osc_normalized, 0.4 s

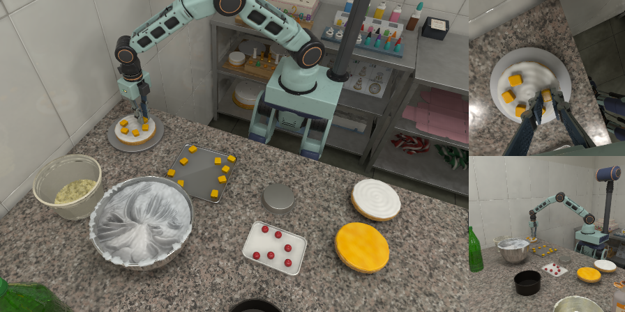R 364 -493 930, -1 0 -100, -98 18 1, 19. Base. Camera 1096 137 1784, -61 -22 -76, -37 93 3

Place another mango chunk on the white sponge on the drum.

[0.003, 0.001, -0.001, 0.000, 0.000, 0.000, 0.57, 0.000, 0.000, 0.000]
